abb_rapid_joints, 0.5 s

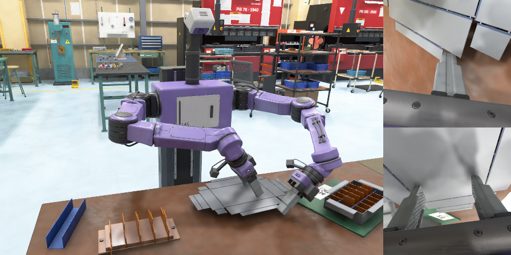R joints 91 26 85 93 -57 -67 -9, 499 55 49, 0 51 -86, -100 0 0, 68. L joints 91 34 74 66 -19 -69 33, 620 92 29, 0 -70 -71, -1 71 -70, 0. Torso joints 636. Base. Camera 1256 -463 560, -88 34 -32, 35 94 2
T_ROB_R: MoveAbsJ [91.0,26.2,85.0,93.3,-57.0,-67.3,-9.4], vmax, fine, tool0;
T_ROB_R: g_MoveTo 67.9;
T_ROB_L: MoveAbsJ [91.5,33.7,74.1,66.3,-19.5,-68.7,33.0], vmax, fine, tool0;
T_ROB_L: g_MoveTo 0.0;
Set_torso [635.7];
Set_base [0.0,0.0,0.0];

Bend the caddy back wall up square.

T_ROB_R: MoveAbsJ [89.8,25.4,84.0,92.5,-58.5,-66.5,-9.8], vmax, fine, tool0;
T_ROB_R: g_MoveTo 68.0;
T_ROB_L: MoveAbsJ [98.3,40.4,72.2,79.5,-20.8,-66.0,38.5], vmax, fine, tool0;
